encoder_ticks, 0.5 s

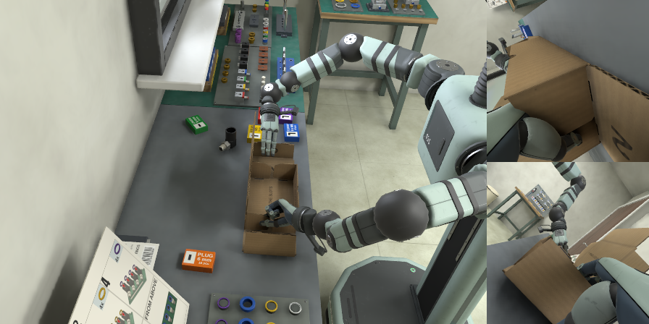R joints 92 47 55 73 -7 -59 -105, 531 -166 56, 0 52 -85, 4 85 52, 81, tips 13 -11 103, 17 88 105, 3 89 105, -11 90 102. L joints 109 33 23 113 -32 29 -152, 550 112 38, 86 5 -51, -5 100 2, 0, tips 13 -37 103, 14 -46 104, 6 -38 53, -8 -36 47. Torso joints 654. Base. Camera 585 909 936, 2 -76 -66, -100 -6 3
3095,2585,2676,2883,1971,1378,848,81,13,-11,103,17,88,105,3,89,105,-11,90,102,3286,2427,2306,3338,1682,2373,320,0,13,-37,103,14,-46,104,6,-38,53,-8,-36,47,654,0,0,2048

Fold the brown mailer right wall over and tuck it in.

3005,2578,2747,2842,1912,1350,864,81,13,-10,104,17,90,105,3,89,105,-11,90,103,3266,2427,2303,3330,1662,2373,295,0,19,-67,84,22,-13,79,6,-38,53,-8,-36,47,653,0,0,2048
